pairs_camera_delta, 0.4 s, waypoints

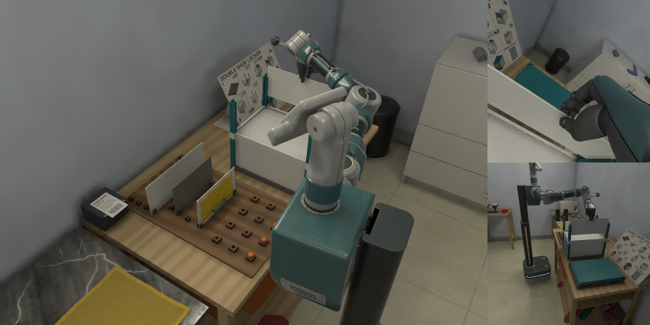R 228 -318 1723, 0 72 69, 54 -58 61, 0, tips 15 40 124, 23 51 125, 7 51 125, -10 41 58, -20 38 54. Base. Camera 2010, 0 -77 -64

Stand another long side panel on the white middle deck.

position x=+0 y=+35 z=+29 rotation rx=+0.0 ry=-0.1 rz=+0.1 thumb thumb_x=+6 thumb_y=+38 thumb_z=-23 index index_x=-5 index_y=-20 index_z=-11 middle middle_x=-2 middle_y=-19 middle_z=-12 ring ring_x=+0 ring_y=+0 ring_z=-1 little little_x=+1 little_y=+0 little_z=+0 | base forward=+0 left=+0 turn_left=+0.0
